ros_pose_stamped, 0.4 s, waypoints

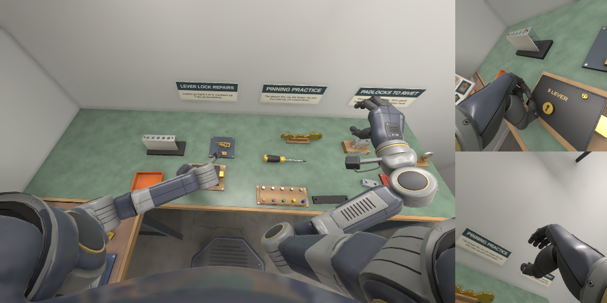R 480 -360 353, 76 -4 -64, 64 -4 77, 50, tips 15 14 124, 21 79 126, 4 79 125, -12 80 122, -28 82 109. L 390 171 36, 0 0 -100, -52 -86 0, 2, tips 18 -34 106, 19 -57 108, 7 -45 62, -10 -42 56, -22 -42 51. Base. Head 3 58. Camera 103 1 739, 53 3 -85, 5 -100 0
right_pose: {position: {x: 0.4800, y: -0.3598, z: 0.3533}, orientation: {x: 0.658, y: 0.623, z: 0.290, w: 0.307}}
right_gripper: {position: 0.0502}
right_thumb: {thumb_x: 0.0145, thumb_y: 0.0142, thumb_z: 0.1245}
right_index: {index_x: 0.0210, index_y: 0.0793, index_z: 0.1257}
right_middle: {middle_x: 0.0041, middle_y: 0.0795, middle_z: 0.1252}
right_ring: {ring_x: -0.0124, ring_y: 0.0801, ring_z: 0.1217}
right_little: {little_x: -0.0275, little_y: 0.0818, little_z: 0.1094}
left_pose: {position: {x: 0.3901, y: 0.1708, z: 0.0358}, orientation: {x: -0.963, y: 0.268, z: 0.000, w: 0.001}}
left_gripper: {position: 0.0016}
left_thumb: {thumb_x: 0.0180, thumb_y: -0.0342, thumb_z: 0.1058}
left_index: {index_x: 0.0186, index_y: -0.0569, index_z: 0.1077}
left_middle: {middle_x: 0.0068, middle_y: -0.0447, middle_z: 0.0623}
left_ring: {ring_x: -0.0097, ring_y: -0.0418, ring_z: 0.0563}
left_little: {little_x: -0.0217, little_y: -0.0415, little_z: 0.0513}
base: {forward: 0.0000, left: 0.0000, turn_left: 0.000}
head: {pan: 0.054, tilt: 1.012}

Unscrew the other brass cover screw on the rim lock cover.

right_pose: {position: {x: 0.4788, y: -0.3571, z: 0.3545}, orientation: {x: 0.658, y: 0.623, z: 0.290, w: 0.308}}
right_thumb: {thumb_x: 0.0146, thumb_y: 0.0138, thumb_z: 0.1245}
right_index: {index_x: 0.0210, index_y: 0.0795, index_z: 0.1257}
right_middle: {middle_x: 0.0040, middle_y: 0.0790, middle_z: 0.1254}
right_ring: {ring_x: -0.0124, ring_y: 0.0799, ring_z: 0.1217}
right_little: {little_x: -0.0274, little_y: 0.0822, little_z: 0.1087}
left_pose: {position: {x: 0.3910, y: 0.1740, z: 0.0353}, orientation: {x: -0.753, y: 0.657, z: 0.000, w: 0.000}}
left_gripper: {position: 0.0059}
left_thumb: {thumb_x: 0.0180, thumb_y: -0.0322, thumb_z: 0.1058}
left_index: {index_x: 0.0175, index_y: -0.0623, index_z: 0.1079}
left_middle: {middle_x: 0.0068, middle_y: -0.0427, middle_z: 0.0693}
left_ring: {ring_x: -0.0098, ring_y: -0.0408, ring_z: 0.0623}
left_little: {little_x: -0.0217, little_y: -0.0405, little_z: 0.0543}
